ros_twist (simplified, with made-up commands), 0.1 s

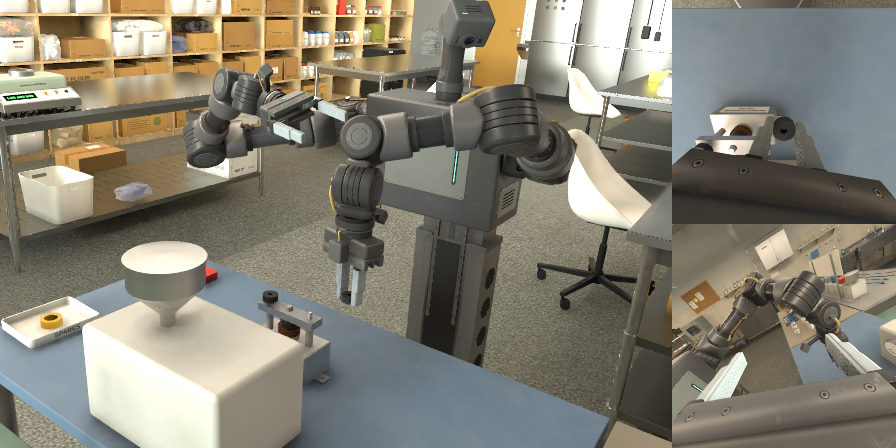R 443 -78 1265, 10 98 -14, 96 -13 -25, 110. L 560 91 996, 0 0 -100, 23 97 0, 28. Base. Camera 1436 659 1516, -77 -53 -34, -58 81 5

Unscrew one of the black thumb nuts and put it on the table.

right_twist: {linear: {x: 0.000, y: 0.000, z: 0.000}, angular: {x: 0.00, y: 0.00, z: 0.00}}
right_gripper: {position: 0.110}
left_twist: {linear: {x: -0.055, y: 0.040, z: -0.027}, angular: {x: -0.03, y: -0.02, z: -0.69}}
left_gripper: {position: 0.019}
cmd_vel: {linear: {x: 0.000, y: 0.000}, angular: {z: 0.00}}
